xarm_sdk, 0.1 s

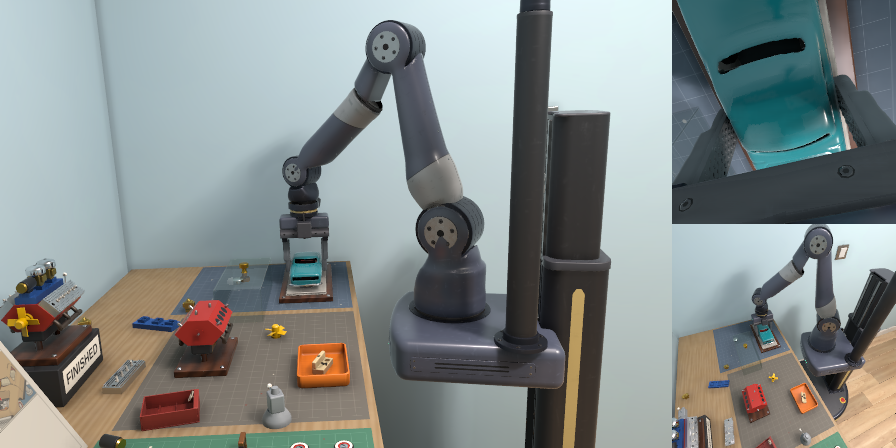R 386 -111 46, 0 -1 -100, -98 -22 0, 73. Base. Camera 82 1093 426, 18 -96 -22, -98 -18 -3
arm.set_servo_cartesian([386.0, -110.5, 46.1, -180.0, -0.3, -77.4])
arm.set_gripper_position(564)
base.move(0.0, 0.0, 0.0)

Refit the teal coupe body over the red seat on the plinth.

arm.set_servo_cartesian([386.3, -110.5, 45.8, -179.9, -0.4, -77.4])
arm.set_gripper_position(680)
base.move(0.0, 0.1, 0.0)
